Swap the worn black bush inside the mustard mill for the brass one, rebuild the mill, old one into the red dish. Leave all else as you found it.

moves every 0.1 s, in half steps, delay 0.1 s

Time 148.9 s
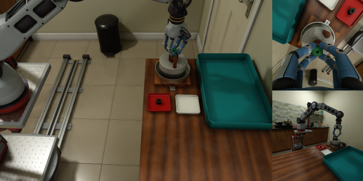C548 R533664456500600500412500452006t519489646i518511646m482511647r482489646e447571430

R498496501500496500500t500499500i500499500m500499500r500501500
R498496501500488500500i500501500m500501500r500499500
R500496500500476500500
R500498500500444500500t500499500i500501500m500502500r500499500
R500500500500412500500i500501500
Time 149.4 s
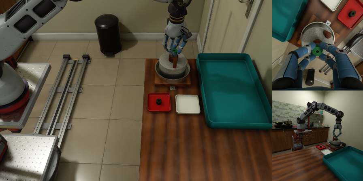C548 R533663456500600500417500445009t519488647i518513647m482512647r482487647e447571430

R500500500500398500500t500494500i500504499m500505500r500496499
R500500500500396500500t500491500i500507499m500507500r500493499
R500500500500396500500i500506500m500508500r500494500
R500500500500396500500t500497500m500504500
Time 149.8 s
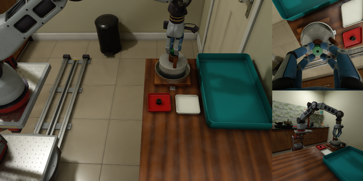C548 R533663456500600500472500404018t519482647i518516646m482516647r482484646e447571430

R500502500500394500500
R500500500500394500500
R500500500500394500500
R500500500500396500500
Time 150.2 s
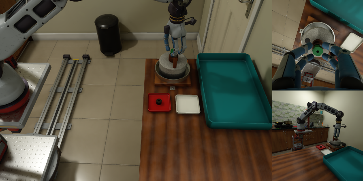C548 R533663456500600500547500412025t519479647i518520647m482520647r482480647e447571430

R500500500500396500500
R500500500500394500500
R500500500500394500500
R500500500500396500500
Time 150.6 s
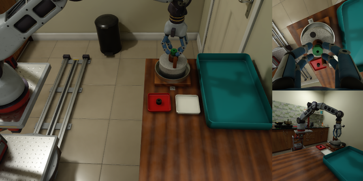C548 R533663456501600500595500470025t519479647i518520647m482520647r482480647e447571430

R499500498500396500500
R499500498498396501500
R500500500498394501500
R501500502501394502500
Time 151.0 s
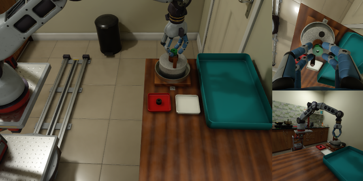C548 R533663456501600500589500545025t519479647i518520647m482520647r482480647e447571430

R500500500501396502500
R500500500500396500500
R500500500500394500500
R500500500500394500500
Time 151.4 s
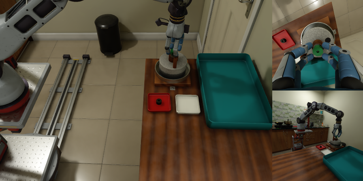C548 R533663456500600500532500595025t519479647i518520647m482520647r482480647e447571430

R500500500500396500500
R500500500500396500500
R500500500500394500500
R500500500500394500500
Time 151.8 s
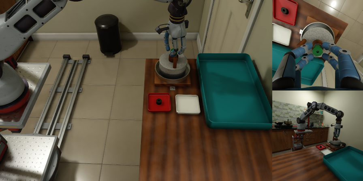C548 R533663456500600500457500590025t519479647i518520647m482520647r482480647e447571430

R500500500500396500500
R500500500500402500500
R500500500500438500500
R500500500500478500500
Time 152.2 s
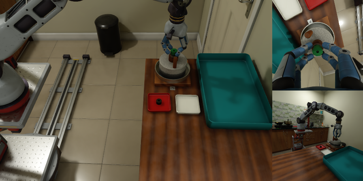C548 R533663456500600500407500535025t519479647i518520647m482520647r482480647e447571430

hold
R500500500500500500500
hold
Rt500502500i500498500m500498500r500502500
Rt500505500i500495500m500494500r500505500
R500502500
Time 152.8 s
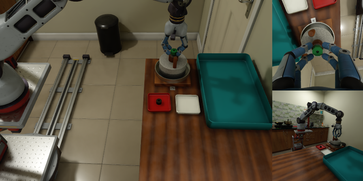C548 R533663456500600500403500526024t519480647i518520647m482520647r482480647e447571430

R500504500t500505500i500495500m500494500r500505500
R500506500500502500500t500505500i500495500m500494500r500505500
Rt500505500i500495500m500494500r500505500
Rt500505500i500495500m500494500r500505500
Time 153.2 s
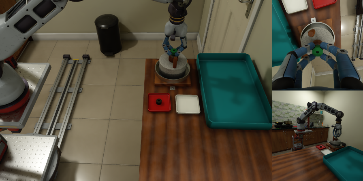C548 R533664456500600500404500526012t519486647i518514647m482513647r482486647e447571430

Rt499505500i500495500m500499499r500500499
Rt499503499i500495498m500494497r500505498
R500500500500502500500t500506497i500491496m500489495r500511496
R500500500500504500500t500505497i500492496r500510497
